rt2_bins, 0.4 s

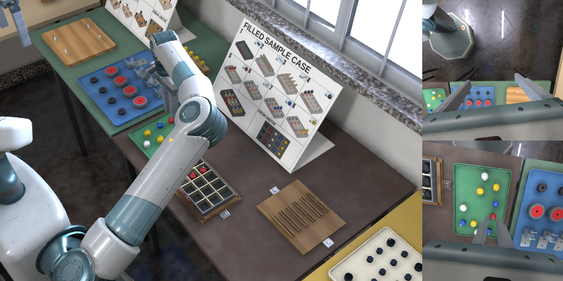R 607 92 55, 0 0 -100, 14 99 0, 24. L 352 505 276, 0 0 -100, 0 100 0, 128. Base. Camera -54 -776 1093, 47 49 -74, 71 -70 -1

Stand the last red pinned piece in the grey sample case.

0 128 129 122 128 128 128 208 128 128 128 128 128 128 0 128 128 128
